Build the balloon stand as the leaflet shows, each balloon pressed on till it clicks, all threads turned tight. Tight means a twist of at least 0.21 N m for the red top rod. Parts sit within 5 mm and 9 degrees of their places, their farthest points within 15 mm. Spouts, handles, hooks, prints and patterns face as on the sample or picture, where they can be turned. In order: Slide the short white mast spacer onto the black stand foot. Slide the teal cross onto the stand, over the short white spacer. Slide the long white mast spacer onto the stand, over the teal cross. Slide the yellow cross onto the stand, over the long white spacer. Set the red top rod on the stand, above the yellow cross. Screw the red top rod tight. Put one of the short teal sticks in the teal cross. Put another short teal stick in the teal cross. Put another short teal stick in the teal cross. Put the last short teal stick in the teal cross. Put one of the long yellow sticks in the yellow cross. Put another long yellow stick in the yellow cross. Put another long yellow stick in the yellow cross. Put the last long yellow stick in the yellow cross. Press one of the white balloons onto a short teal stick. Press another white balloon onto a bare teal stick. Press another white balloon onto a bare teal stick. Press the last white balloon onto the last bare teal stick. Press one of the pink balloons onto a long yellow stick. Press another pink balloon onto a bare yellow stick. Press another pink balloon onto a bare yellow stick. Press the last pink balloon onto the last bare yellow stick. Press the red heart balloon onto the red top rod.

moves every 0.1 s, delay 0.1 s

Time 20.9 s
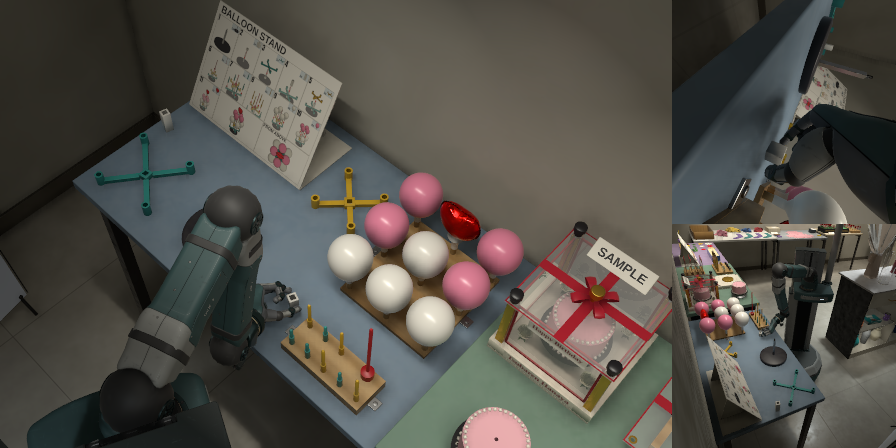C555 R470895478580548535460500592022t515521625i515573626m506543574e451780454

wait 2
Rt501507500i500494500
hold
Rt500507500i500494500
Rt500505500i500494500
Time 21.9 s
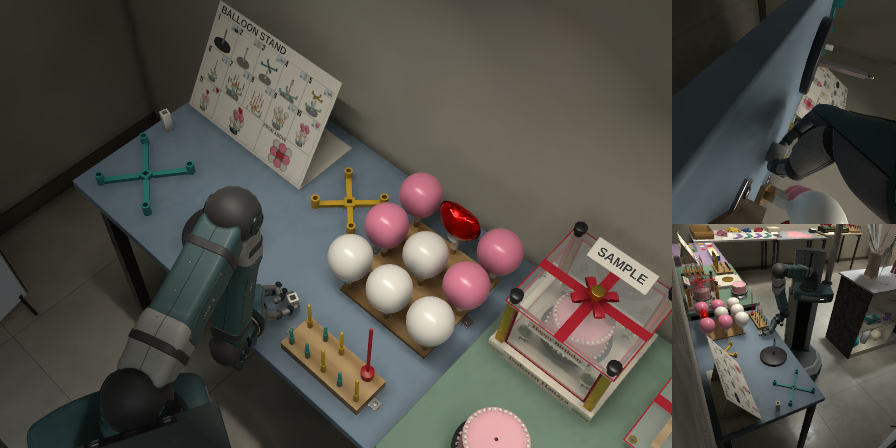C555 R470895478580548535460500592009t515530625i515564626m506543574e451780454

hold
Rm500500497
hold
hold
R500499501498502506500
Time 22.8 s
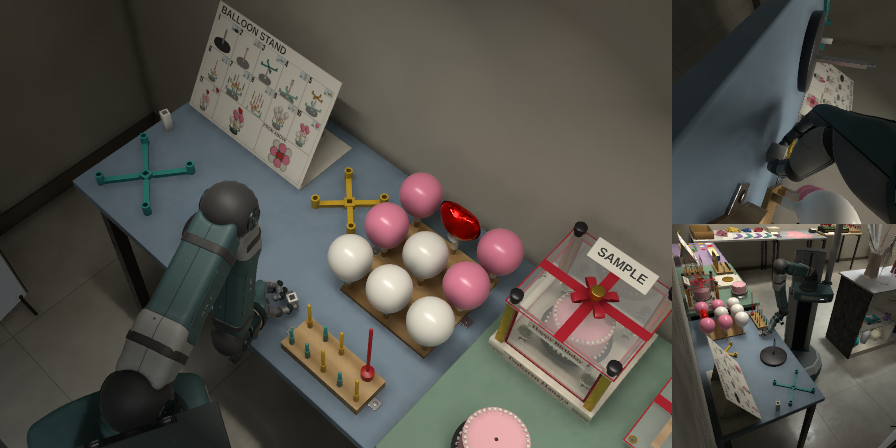C555 R469895479573563527466499594009t515529625i515563626m506544571e449770451

R499498503495508515500
R499498503496509515500
R499498503496510515500
R499499503497510514500
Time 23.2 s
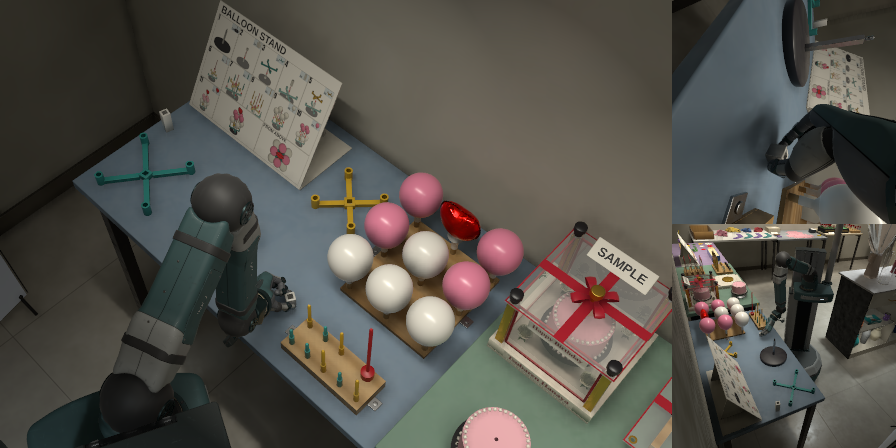C555 R468895480559580513479500598009t515529625i515563626m506544571e448761446

R499499504498510513500
R499499504498511513500
R500499503499512513500
R500499502500513512500
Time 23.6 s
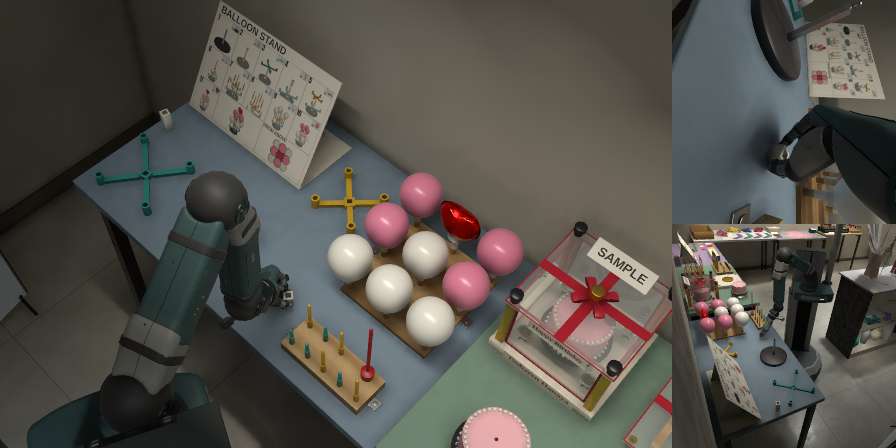C555 R468895480543590502494500600009t515529625i515563626m506544571e447757444

R499500503500513512500
R499500502501513512500
R500500502501513511500
R501500501502513510500
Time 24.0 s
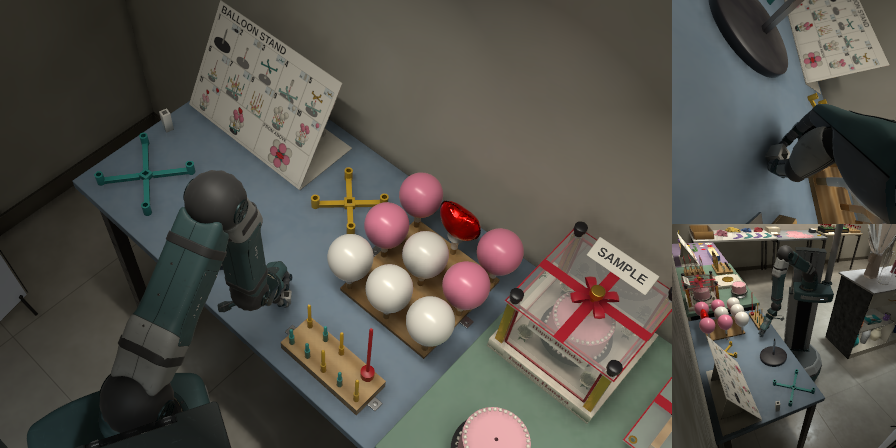C555 R467895481526597497514500599009t515529625i515563626m506544571e447756443

R501500501502514510500
R502500500503515510500
R502501499503515510500
R502501499504515509500
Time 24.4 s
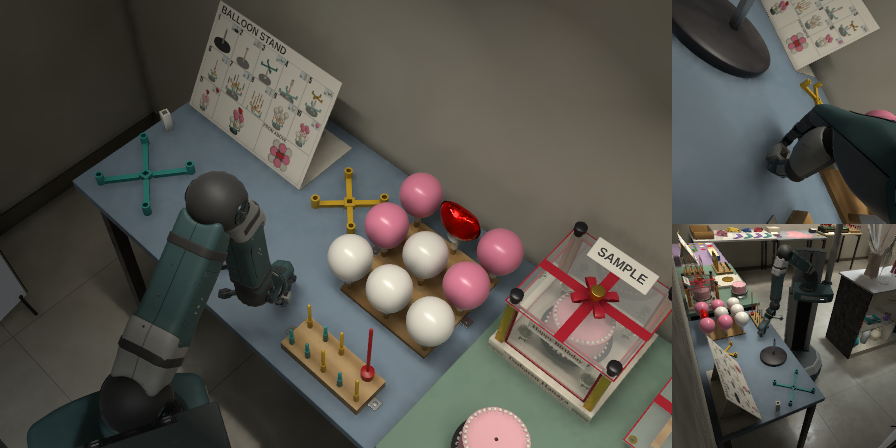C555 R467895481510599497535500594009t515529625i515563626m506544571e448755442

R502501499504514509500
R502501499505514509500
R502501499505515509500
R502501499506515508500
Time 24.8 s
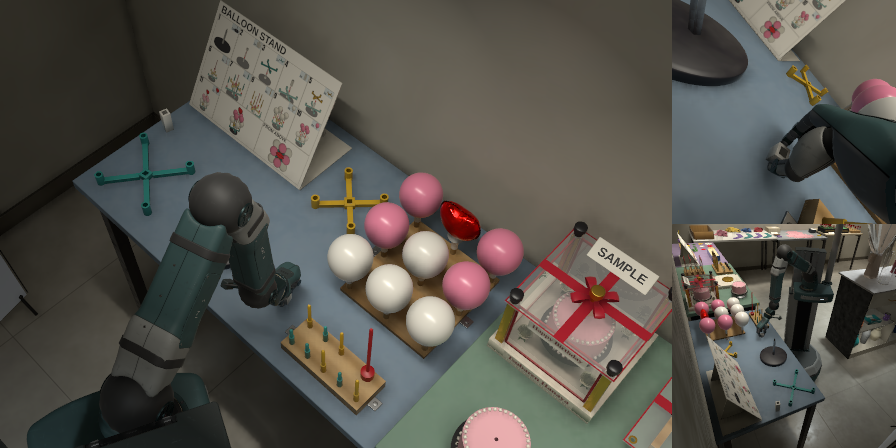C555 R467895481496600503554500584009t515529625i515563626m506544571e450756441

R502501498507514508500
R501501498507514508500
R501501498507514508500
R501502498508514507500
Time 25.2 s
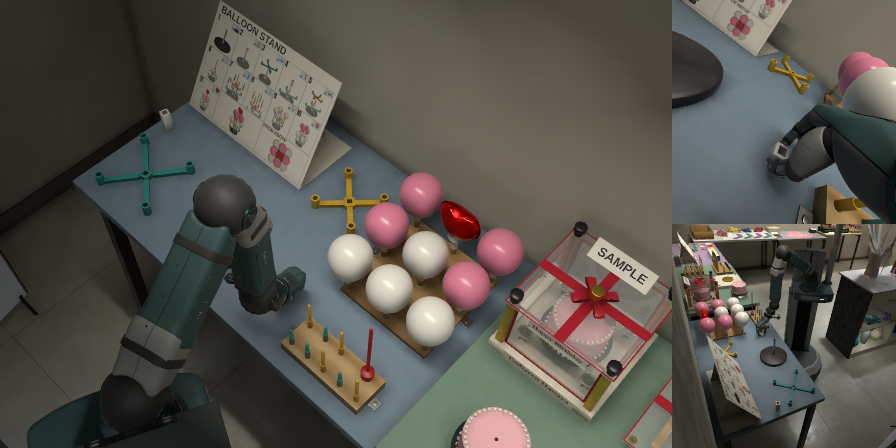C555 R467895481486598514571500570009t515529625i515563626m506544571e451757441

R501502498509514507500
R501501497509513507500
R501501497509512506500
R500501498506508504500
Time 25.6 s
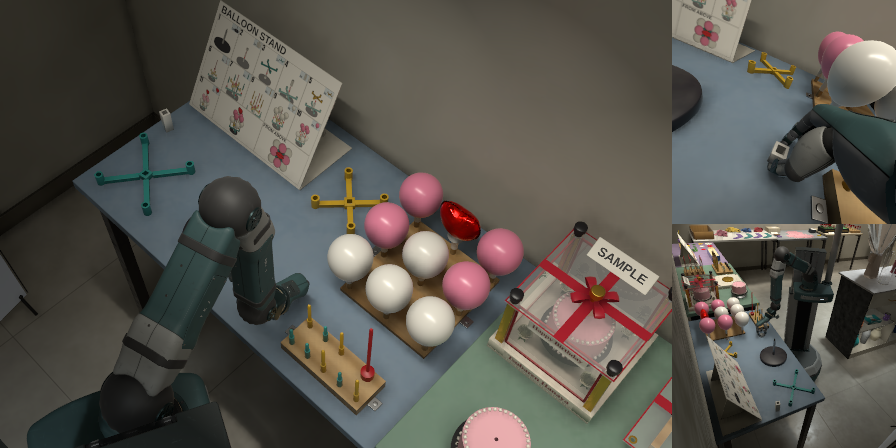C555 R467895481480593530584500554009t515529625i515563626m506544571e453760442

R500501500
hold
hold
Rt501506499i500496499
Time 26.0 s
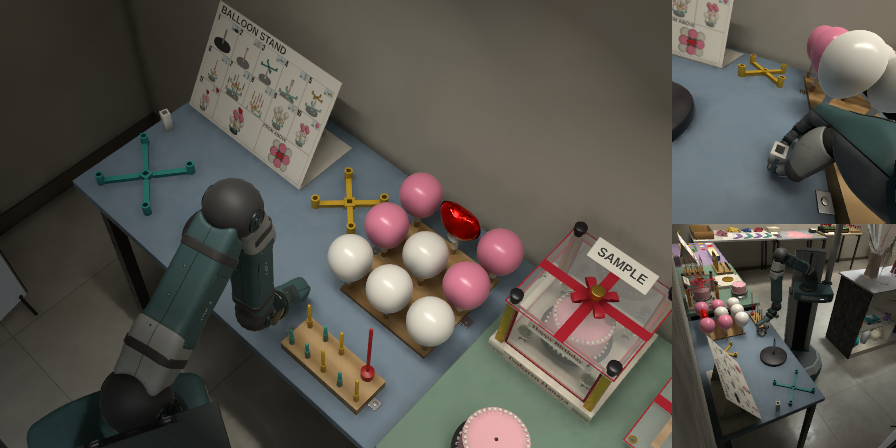C555 R467895481479591535586500550009t515529625i515563626m506544571e453760443

Rt502514496i502488496m500500499
Rt503522492i504480492m500500497
R500500500t503526490i505476490
R500496500i504476490m500500497
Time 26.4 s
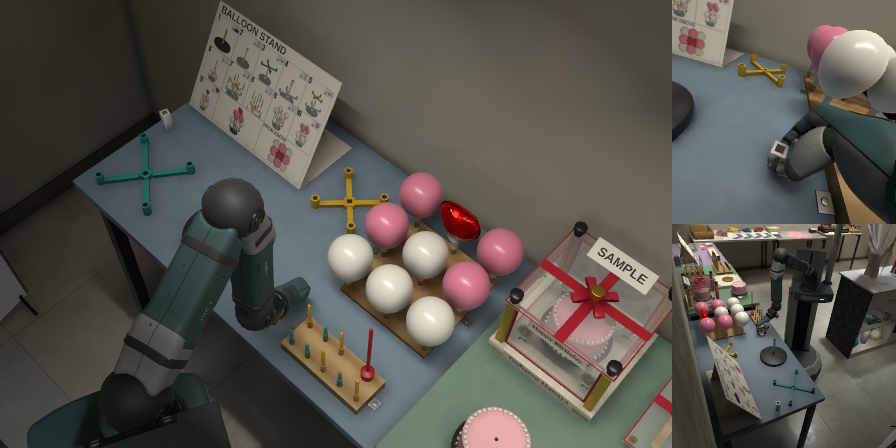C555 R467895481479591535586500550006t516532624i520562626m506544568e453761443

R500490500i500475489m500500497
R498483502500499500500t507523491i494475489m500500497
R494477506500498500500t509523491i499475489m500500497
R488472513500496500500
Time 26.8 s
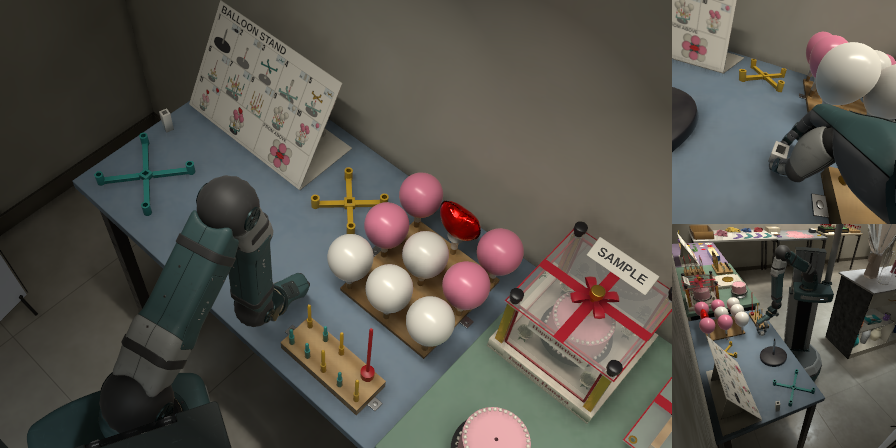C555 R466889482479591535586500551006t516532624i519562625m507544565e450754440

R481469519500493500500
R475469526500492500500t506524491i493475488m500501499
R471469530500491500500t510524491i490476488
R469469532500490500500
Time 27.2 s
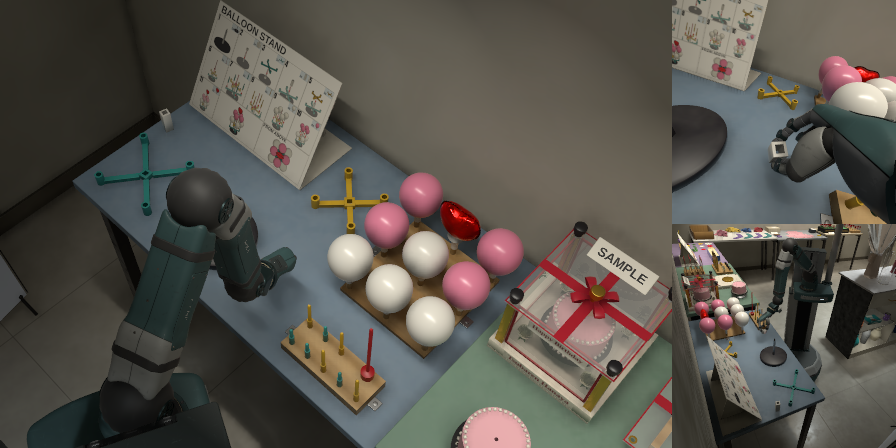C555 R457876492475591532579500561007t514531624i517561625m506545563e440743435

R468469532500490500500t510526490i503477491
R468468532501491500500t503527489i504478491
R468469532501492501500
R468469532500492501500t498525490i503476490
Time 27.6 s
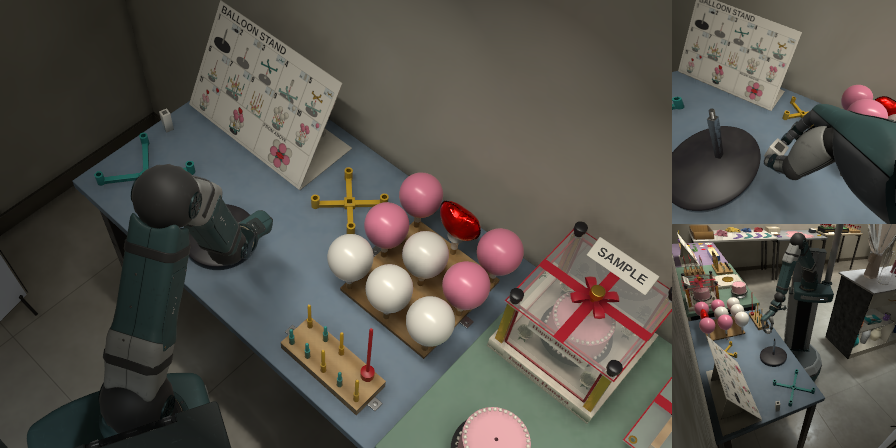C555 R443862505471591529570500571006t523532624i515562625m507545563e430737430

R469470532500492500500
R472473529500493500500
R475477525500494500500t497524491
R479486520500495500500
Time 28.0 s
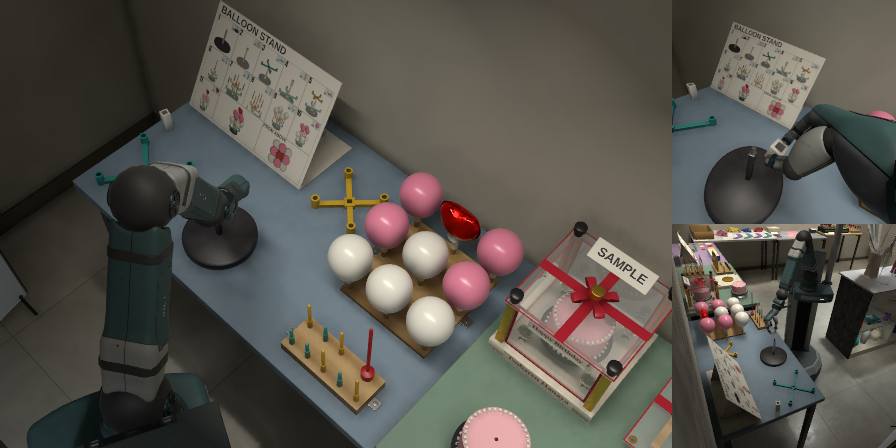C555 R432851517468591525562500578006t522532624i516562625m507545563e424734427

R484494516501496500500
R489504510
R493511505
R497512502t498525491
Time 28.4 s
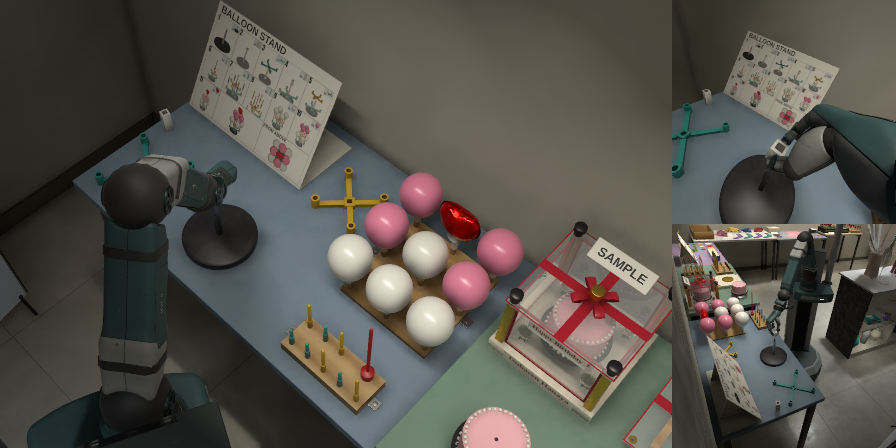C555 R427851522467591524559500580007t520532624i516562625m507545563e422736430

R499510501500500500500
R500506500
hold
hold
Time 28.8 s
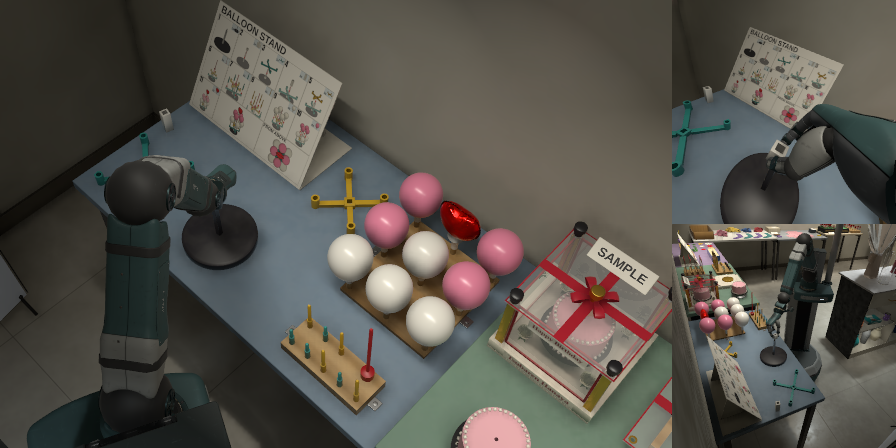C555 R427854522467591524559500581007t518531624i516562625m507545563e422737432

hold
R501500500500498498500
R501500501500496497500
R501500501499496496500
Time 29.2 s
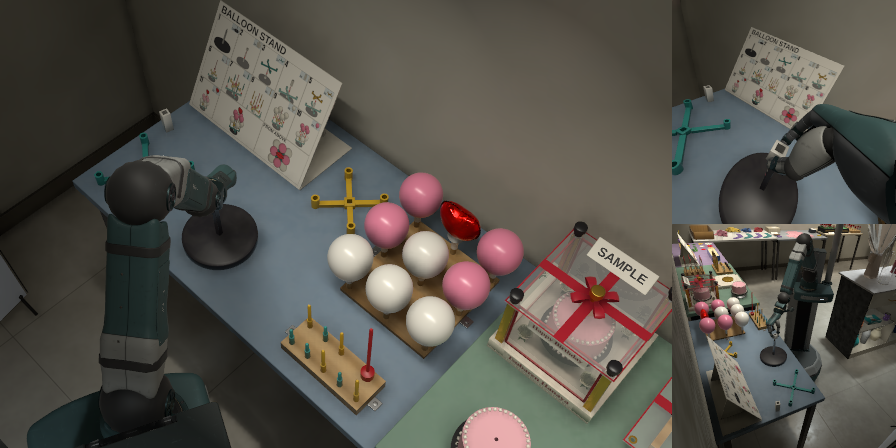C555 R427854522469592523557498582007t518531624i516562625m507545563e422737432

R501500501499496496500
hold
hold
hold
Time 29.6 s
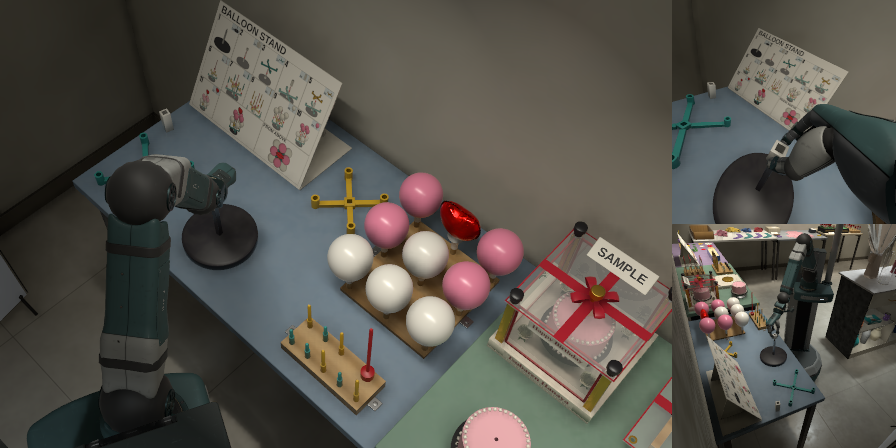C555 R427854523471593522554497584007t518531624i516562625m507545563e422737432

R500501500499499499500
R500502500497498499500t500525490
R500504500497498499500
R500505500
R500505500
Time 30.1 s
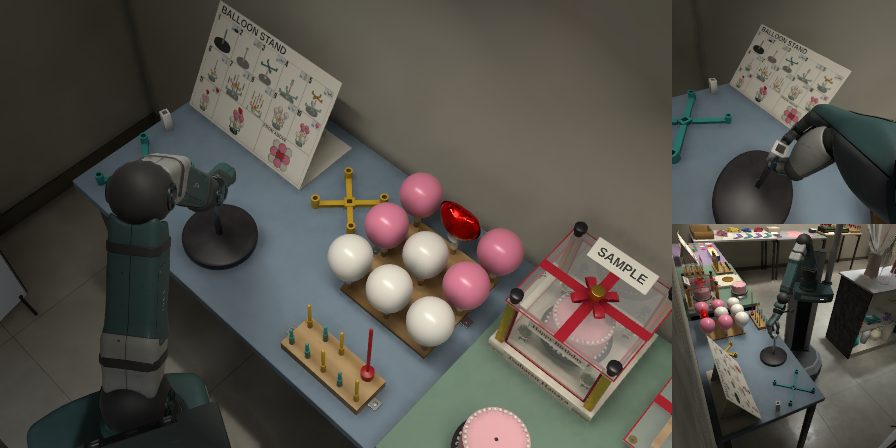C555 R427856522472594518552499585007t516531624i516562625m507545563e423738433

R500505500
R500506500
R500506500
R500506500
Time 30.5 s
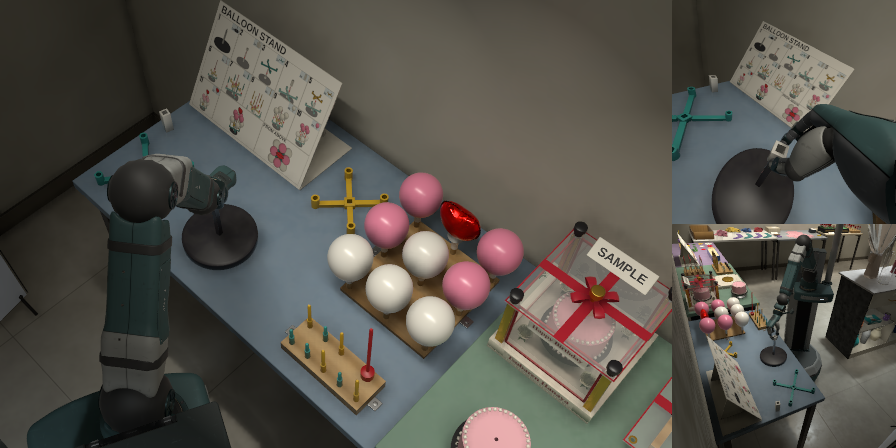C555 R427858522472594518552499585007t515531624i517562625m507545563e423739435

R500506500
R500505500
R500505500
R500506500
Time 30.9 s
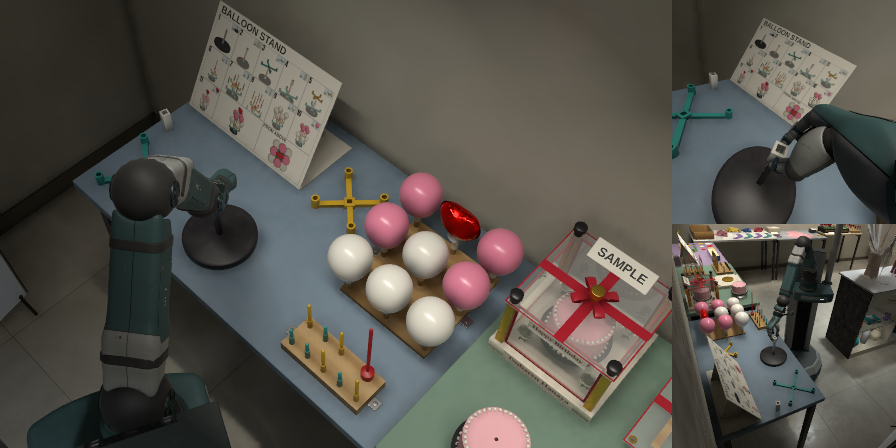C555 R427860522472594518552499585007t515531624i517562625m507545563e423741436

hold
hold
R500502500
hold
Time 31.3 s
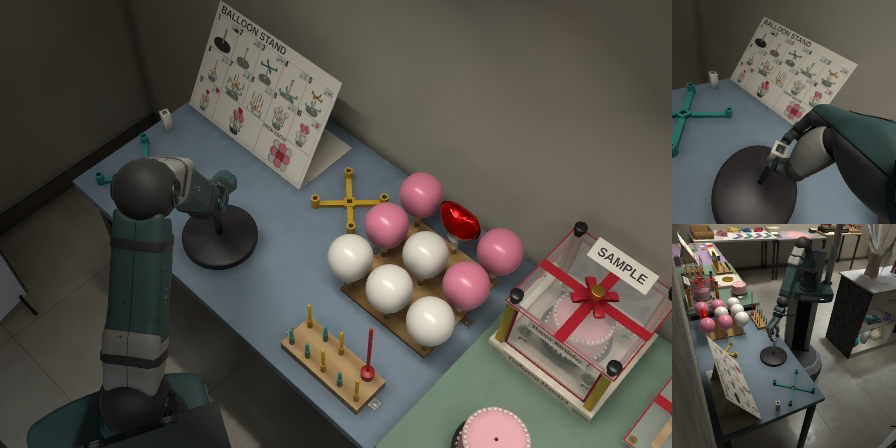C555 R427861522472594518552499585007t516531624i517562625m507545563e423741437

hold
R500506500
R500511500t503525491
R500520500
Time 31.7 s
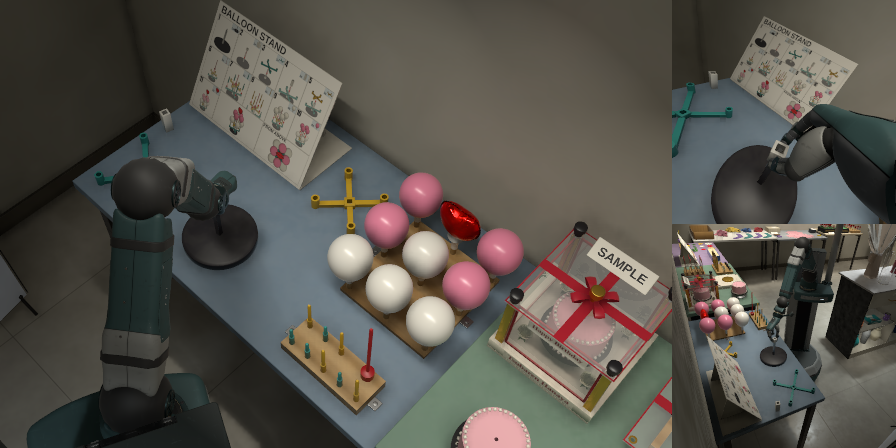C555 R427863522472594518552499585007t516531624i516562625m507545563e423742438

R500526500
R500529500
R500530500
R500530500
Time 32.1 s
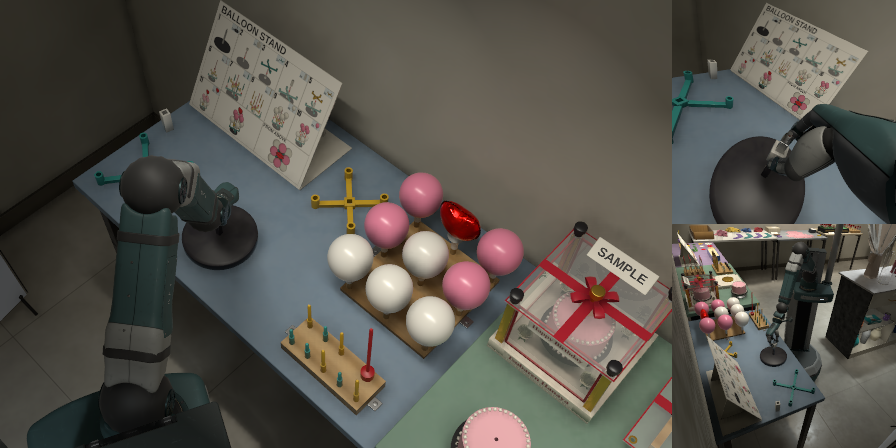C555 R427877522472594518552499585007t516531624i516562625m507545563e424749445

R500530500
R500527500
R500523500
R500517500
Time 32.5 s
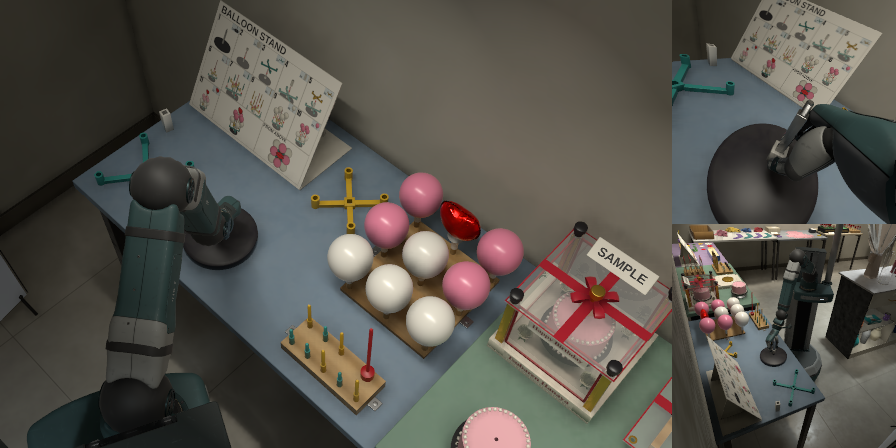C555 R427886522472594518552499585007t516531624i516562625m507545563e425758451

R500512500
R500506500
R500502500
hold
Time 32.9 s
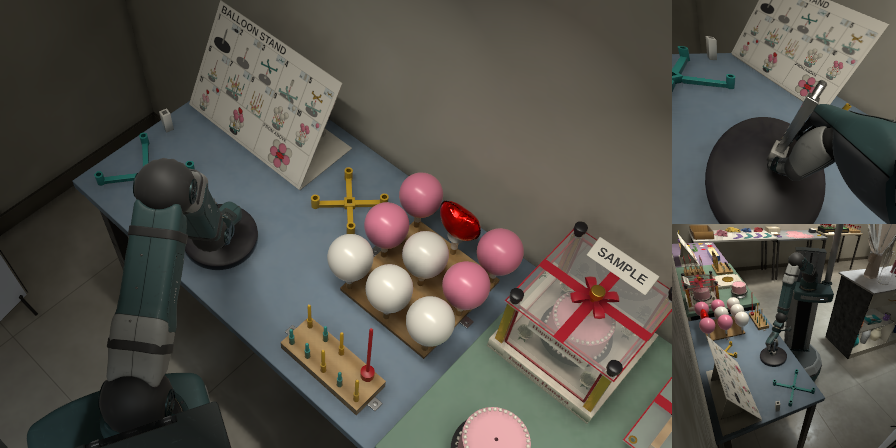C555 R427890522472594518552499585007t516531624i517562625m507545563e425760453

hold
Rt502516495i502485495
R500500500t500503499i500497499
R500499500t500498500i500502500
R500497500t500496500i500503500
R500492500t500492500i500507500m500500502
R500485500t499490500i499511500m500499505
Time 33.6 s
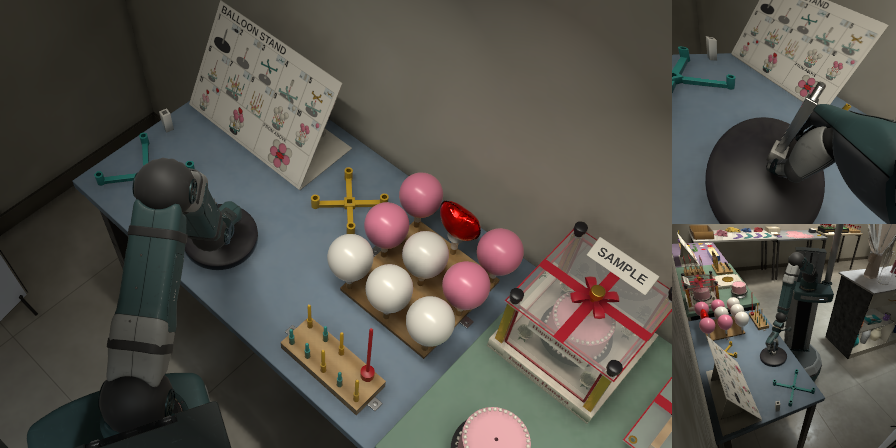C555 R427888522472594518552499585014t516527624i516566626m507545564e425759452

R500474500t499493500i499507500m500500506
R500464500t499497500m500500506
R500458500m500500506
R500456500
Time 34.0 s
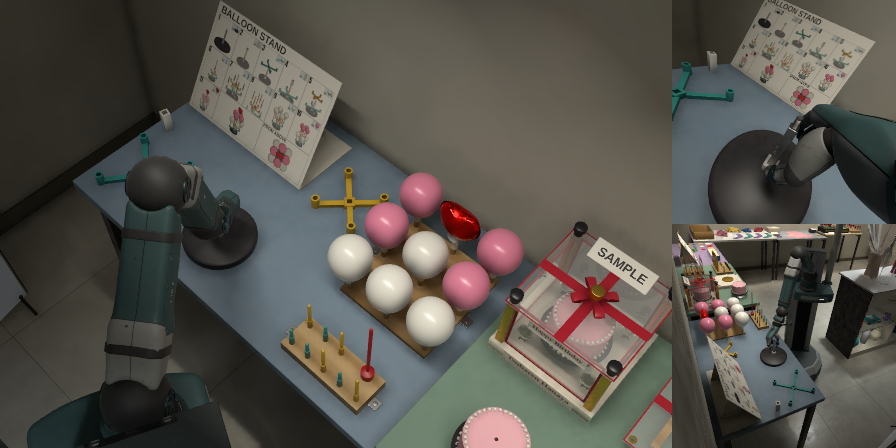C555 R427874522472594518552499585024t515520624i515574626m507544571e424749444

R500457500t500501500
R500461500
R499470500m500500501
R499481500
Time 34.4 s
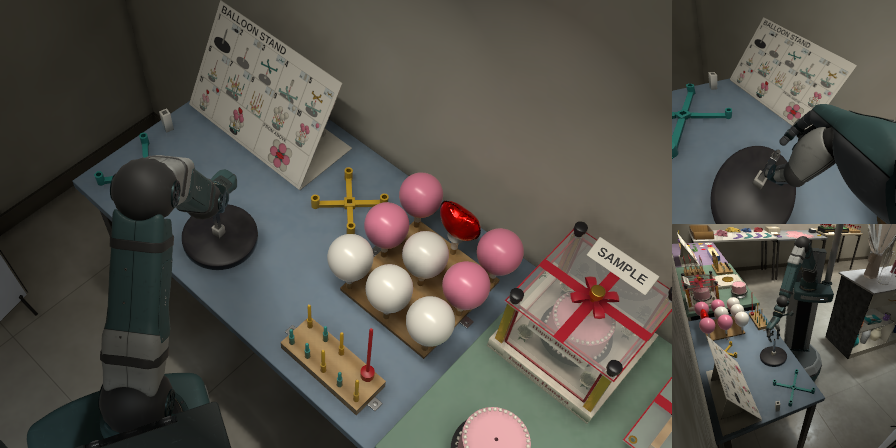C555 R427858522472594518552499585023t515521624i515574626m507544574e423739434

R500491501
hold
hold
hold
R499494500t500497500i500503500
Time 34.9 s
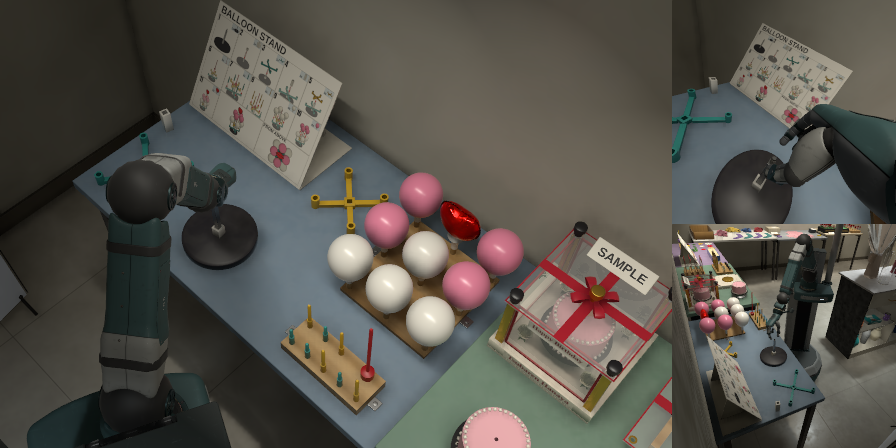C555 R427855523472594518552499585023t515521624i515574626m507544574e423738433

R498487501
R495482504501500501500
R490482509502500502500
R482488517503501504500t500499500
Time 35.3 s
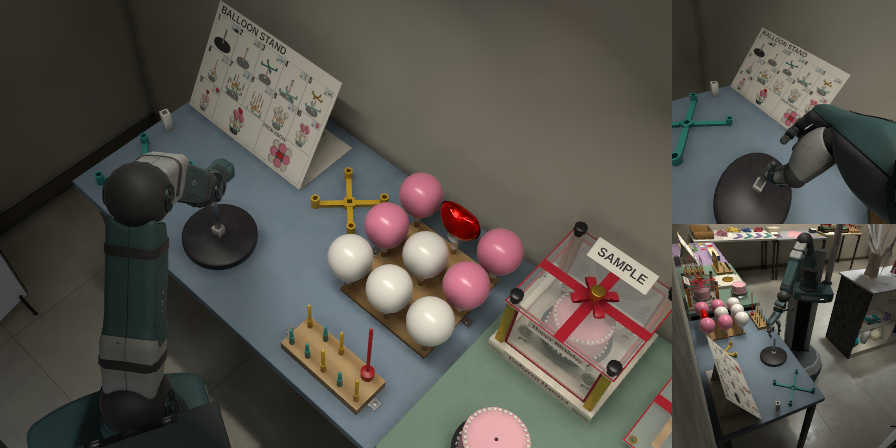C555 R426850524471594519552499585027t515518624i515576626m507544574e421735430

R474497524505501506500
R467507529506501507500
R462514533507501508500
R461519534507501509500
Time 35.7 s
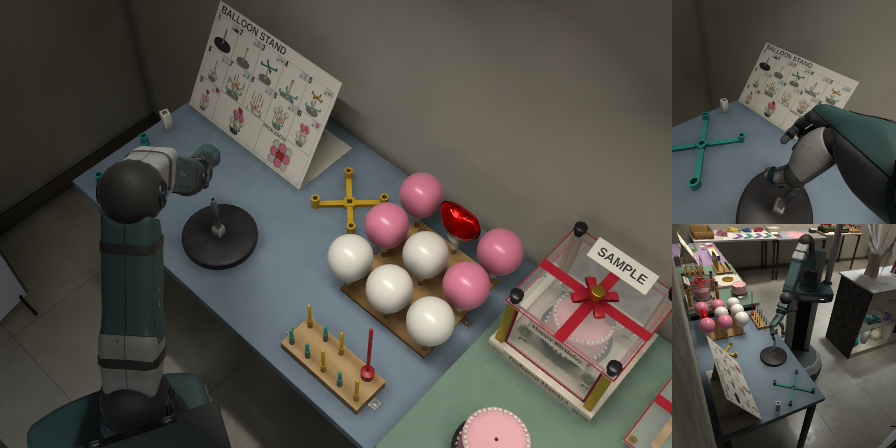C555 R414849535464589526554497584028t515518624i515576626m507544574e417741437

R462521534507501509500
R463522533506502509500
R462523533506502510500
R462524533506502510500
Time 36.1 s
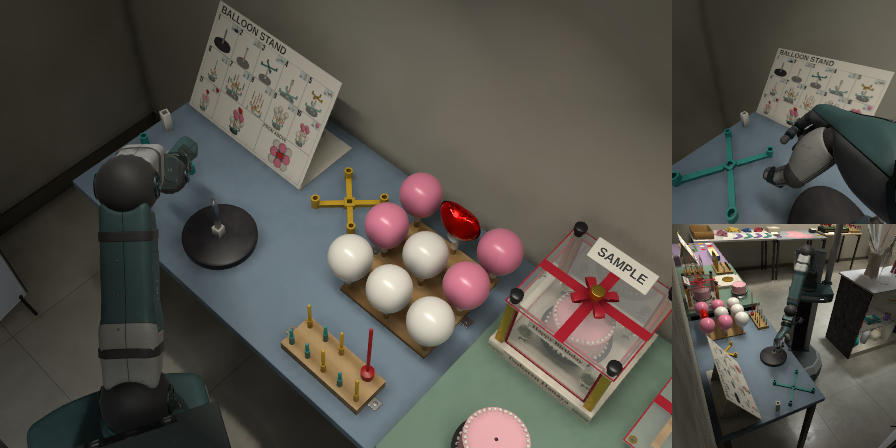C555 R395859552451580535556498583028t515518624i515577626m507544574e411754449

R464526533506502510500
R467530530506502509500
R470534527505501509500
R478537520503501507500
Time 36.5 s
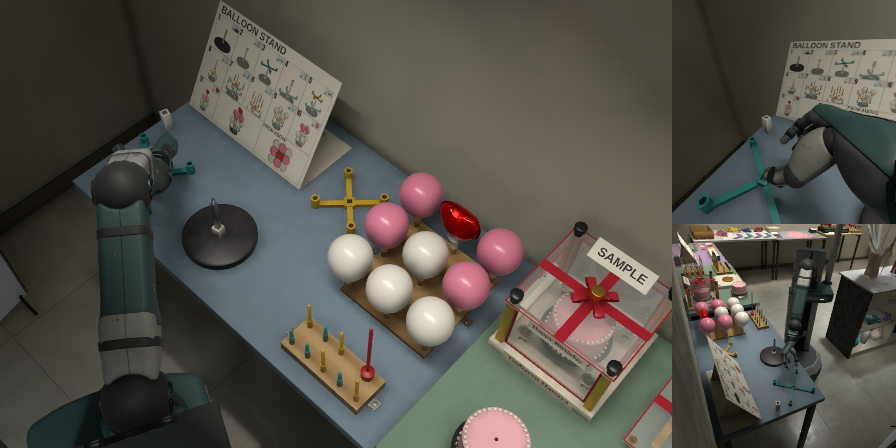C555 R382870563443571541558499582028t515518624i515577626m507544574e404773459

R487536512502501504500
R495528505
R499519502501500501500
R501510500
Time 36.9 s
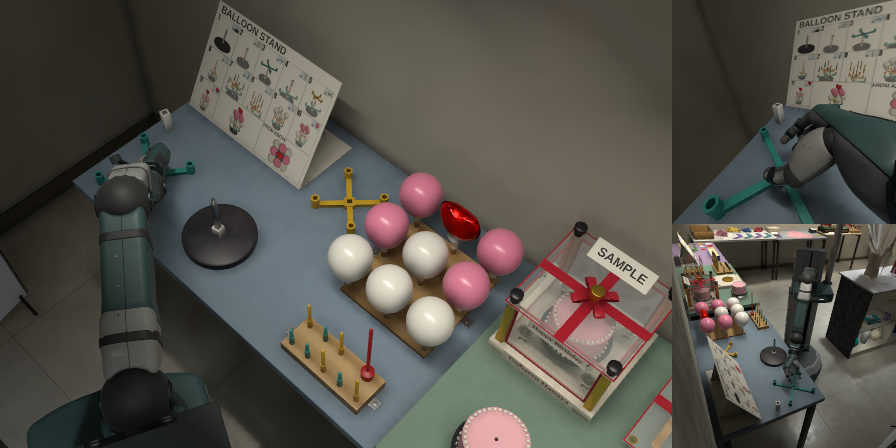C555 R376883568440567543558500581028t515518624i515577626m507544574e402785463

R501503500
hold
hold
R501506500
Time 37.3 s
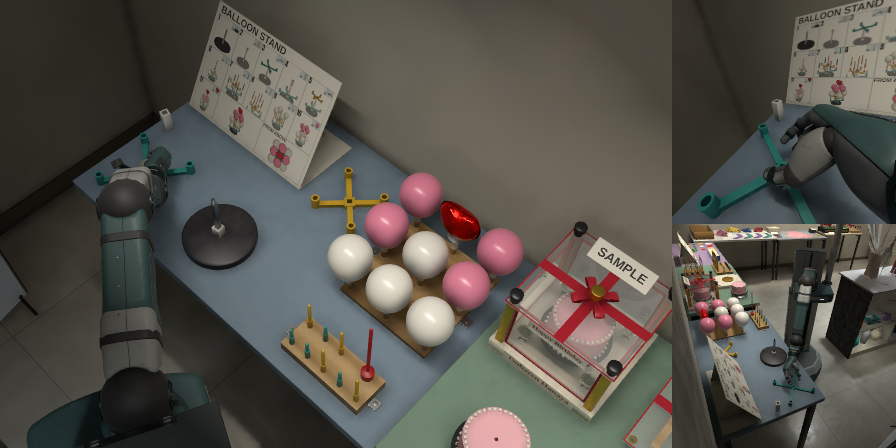C555 R377884568440567544559500581028t515518624i515577626m507544574e402786463

R501512501
R501519501500500500500
R501522501
R501520500
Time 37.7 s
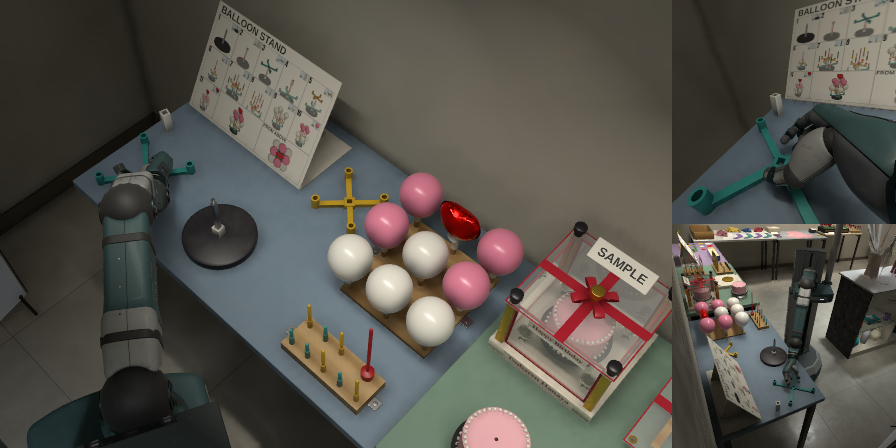C555 R377892569440567543559500581028t515518624i515577626m507544574e402793464

R501515500
hold
R501502500
hold
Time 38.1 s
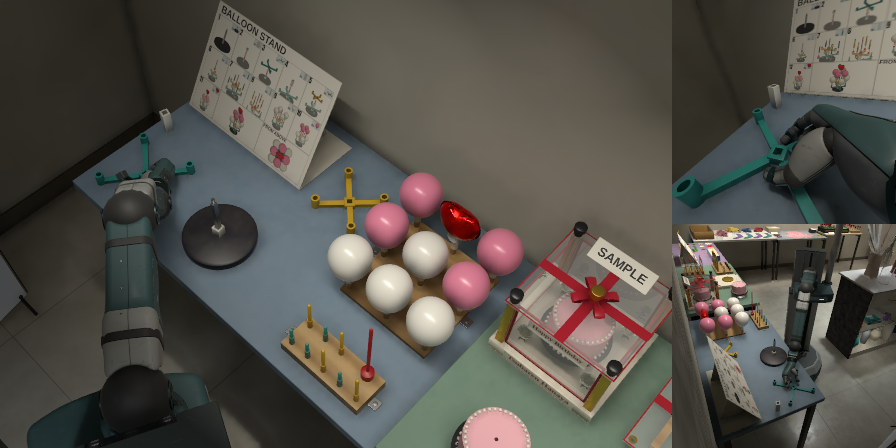C555 R377896569440567544559500581028t515518624i515577626m507544574e402796464

hold
Rt500505500i500495500
hold
Rt500505500i500495500
Rt500505500i500494500
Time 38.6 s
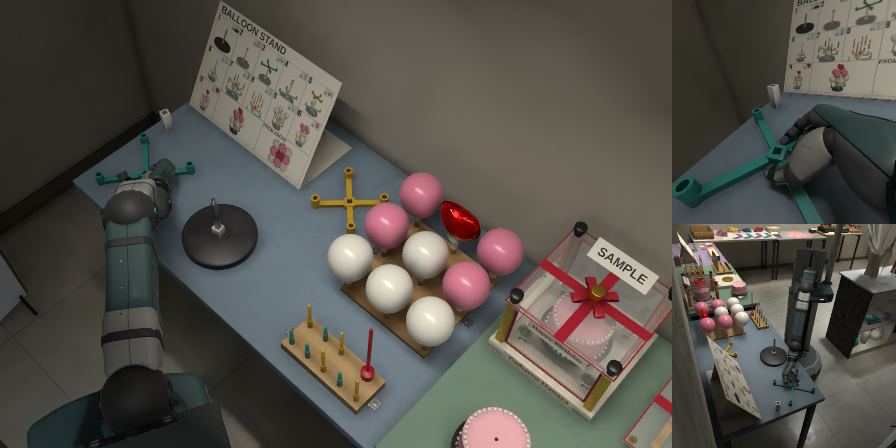C555 R377896569440567544559500581022t515521625i515572626m507544574e402796464

Rt500504500i500494500
Rt500504500i500494500
Rt500505500i500494500
Rt500502500i500499500
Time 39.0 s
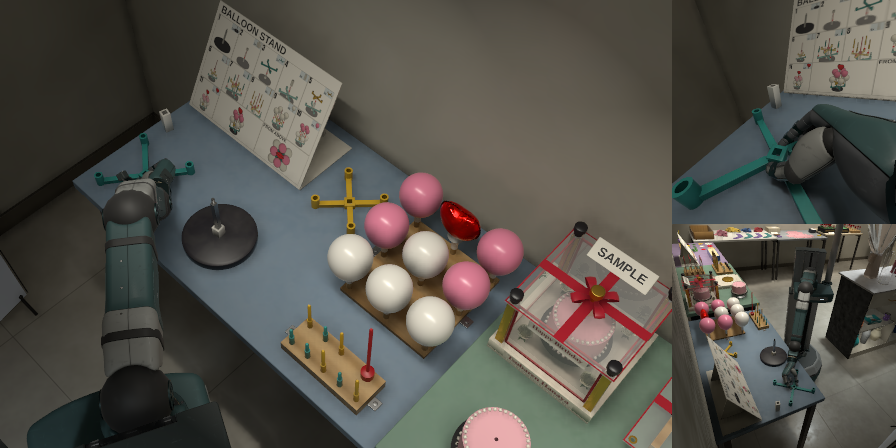C555 R377896569440567544559500581014t516526625i515566626m507544574e402796464

Rt500503499i500495499m500500499
Rt500507498i501491497m500500497
Rt500509498i501490497
Rm500500497
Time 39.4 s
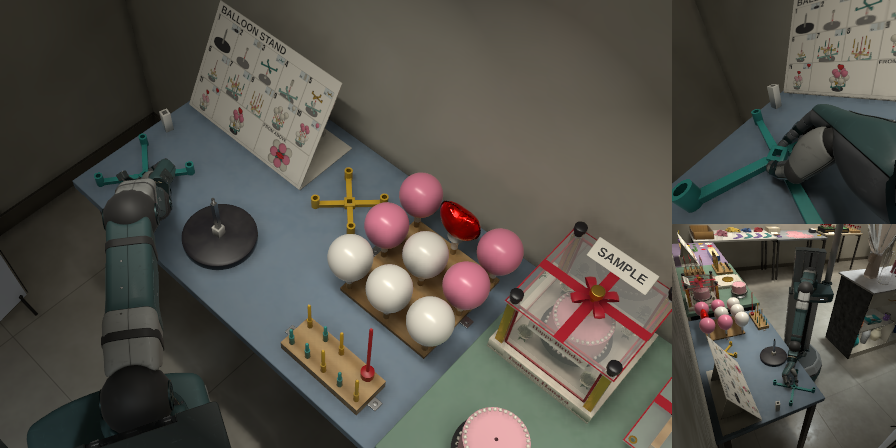C555 R377896569440567544559500581012t516527624i515564625m507544571e402796464

Rt500505499i501495499m500500497
Rm500500497
Rm500500497
Rm500500497
hold
R500499500500499499500
R499499501497497494500
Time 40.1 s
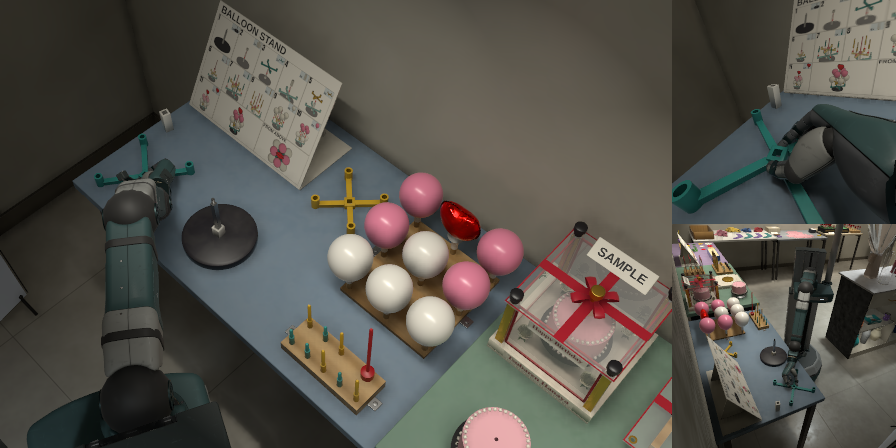C555 R377896569440567543558500581012t516527624i516564626m507544566e402796464

R499498502493493490500
R499497502491491487500
R499497502492490487500
R498498502493490487500t499506499
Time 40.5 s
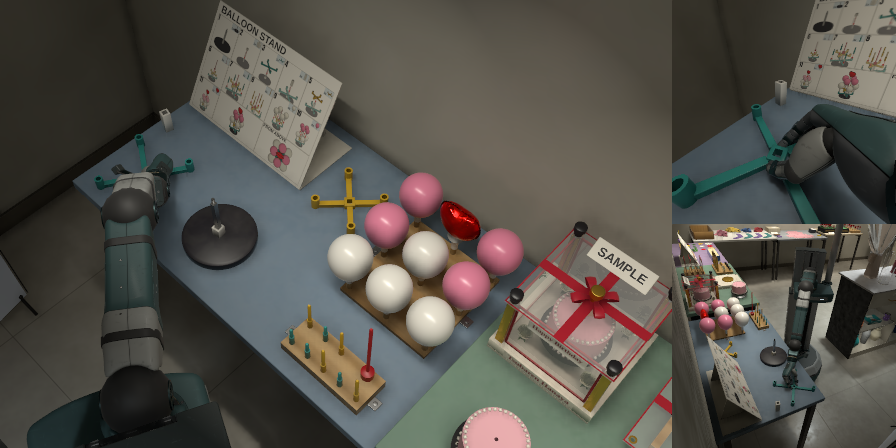C555 R377896569449581529549500587012t516527624i516564626m507544566e402794464

R498498502493489487500i500495499
R498498502494488487500
R498498502495488488500t500505499m500500501
R499499501497492493500
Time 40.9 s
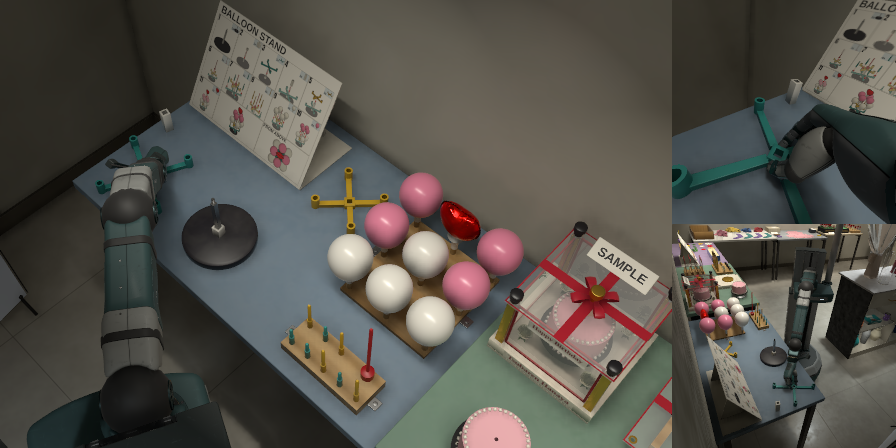C555 R377895569462591513533500594012t515527625i515565626m507544566e402796464

hold
R500500500500500500500
hold
Rt500507498i501493498
Rt501513497i502487496
Rt501519494i503480493m500500499
Rt502521494i504479493m500500497
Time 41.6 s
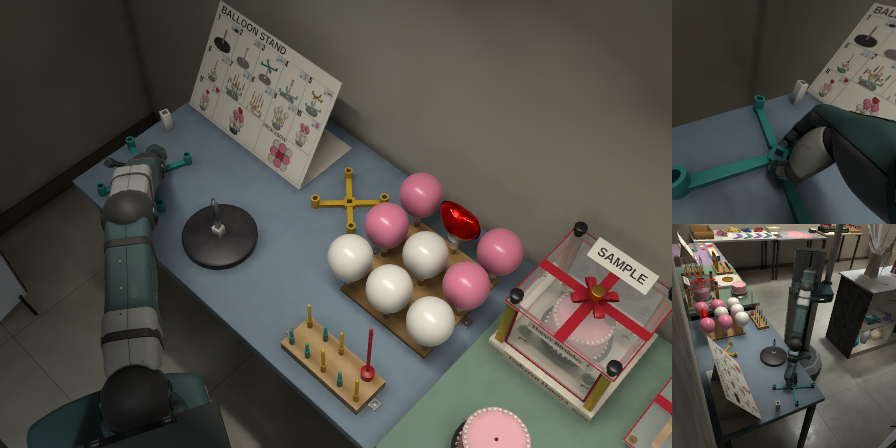C555 R377895569463592512531500595011t515528624i515564625m507544567e402796464

Rt502521493
Rm500501498
R500499500m500501498
R500495500t502519494
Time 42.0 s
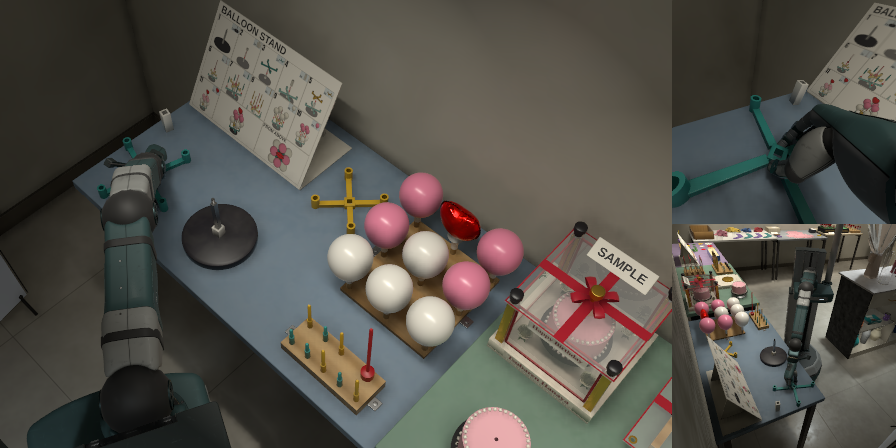C555 R377895569463592512531500595010t515529624i517564626m507545564e402796464

R500489499
R502480498t502518494i501481493
R505472496
R511466490500501500500t503522493i503478492
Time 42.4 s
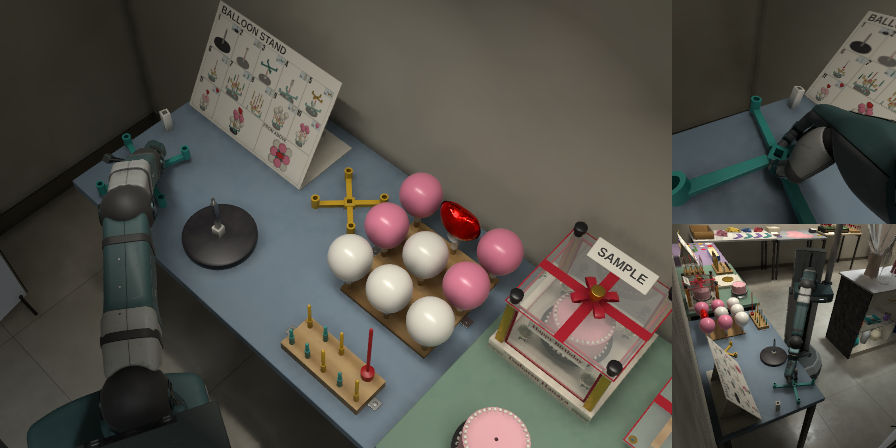C555 R378888568463592512531500595011t515528624i515564625m507545563e402788463

R517462484500502500500t504525491i505475490
R524462478500503500500t504529489i505472488
R529464473500504500500t504532487i501468485
R532467470499505500500t508539481i501461477
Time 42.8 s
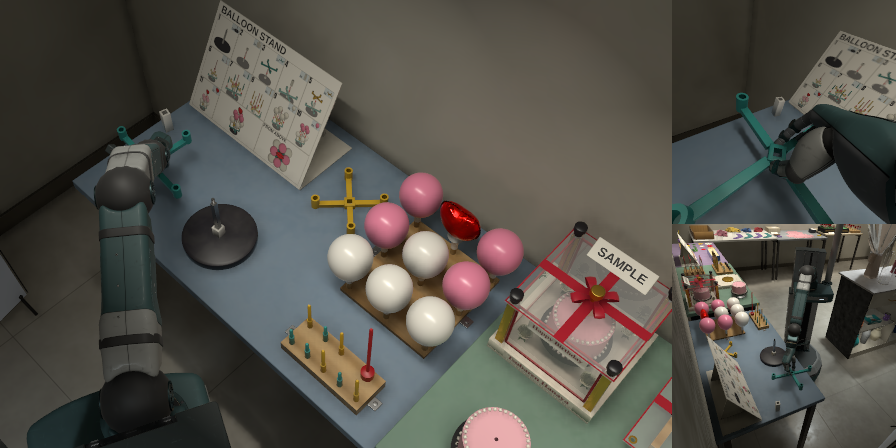C555 R387872559464592514535499593010t513529624i517563626m507545563e407768457

R534470469499505500500t509541480
R534471468499505500500t509538482i507463480
R535471468499505500500t508535484i506466483
R535471468499506500500t507532486i506469485
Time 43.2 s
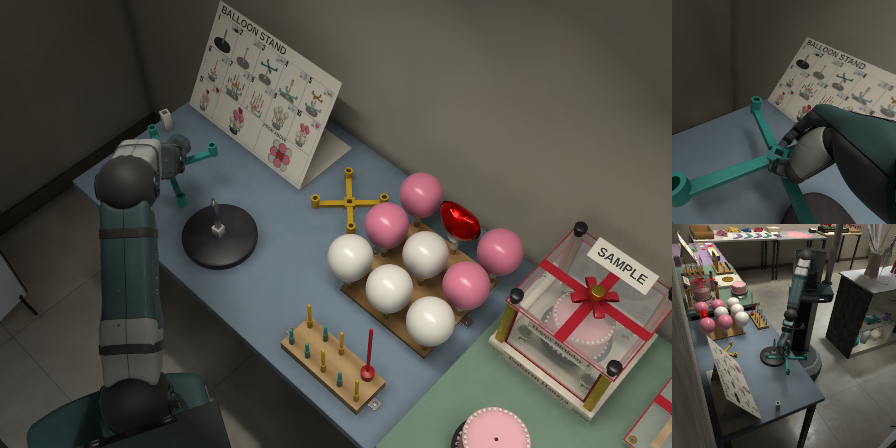C555 R402859546465592517543500590010t516529624i515563625m507545563e413751447

R535472468500506500500t504529489i506472488
R535473468500506500500t502527490i505474489
R535475469499506500500t501525491i505475490
R532481472499506500500i505476490
